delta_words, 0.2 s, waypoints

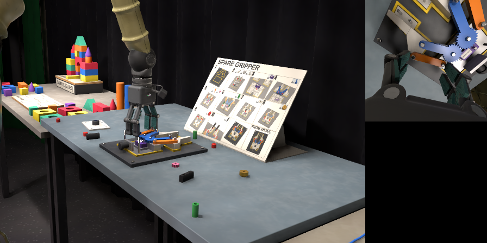R -125 359 1287, 0 100 0, -56 0 -83, 81. Base. Camera 408, 1 25 97, 100 -2 0

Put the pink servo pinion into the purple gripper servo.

R up 12 tipaway 0 B500500500
